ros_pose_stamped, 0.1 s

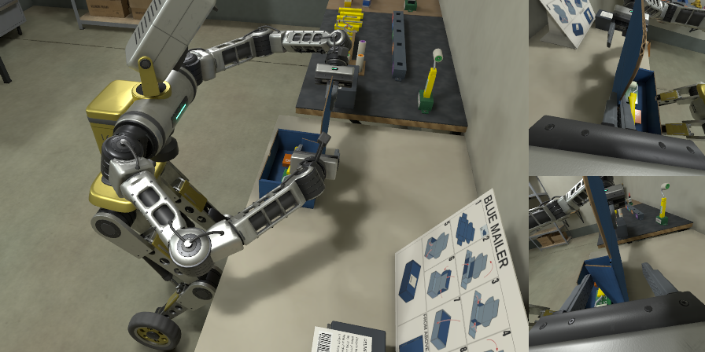R 494 -11 962, 3 95 -31, 100 -3 1, 86. L 502 181 987, -2 -82 -58, -100 2 0, 3. Base. Camera 544 -899 1658, -16 73 -66, 98 21 -1
right_pose: {position: {x: 0.4942, y: -0.0112, z: 0.9618}, orientation: {x: -0.578, y: -0.565, z: -0.424, w: 0.409}}
right_gripper: {position: 0.0857}
left_pose: {position: {x: 0.5023, y: 0.1805, z: 0.9866}, orientation: {x: 0.620, y: -0.635, z: 0.322, w: 0.329}}
left_gripper: {position: 0.0025}
base: {forward: 0.0000, left: 0.0000, turn_left: 0.000}

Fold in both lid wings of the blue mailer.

right_pose: {position: {x: 0.4956, y: -0.0113, z: 0.9608}, orientation: {x: -0.578, y: -0.564, z: -0.424, w: 0.409}}
right_gripper: {position: 0.0855}
left_pose: {position: {x: 0.5019, y: 0.1802, z: 0.9867}, orientation: {x: 0.619, y: -0.635, z: 0.323, w: 0.330}}
left_gripper: {position: 0.0000}
base: {forward: 0.0002, left: -0.0001, turn_left: 0.000}
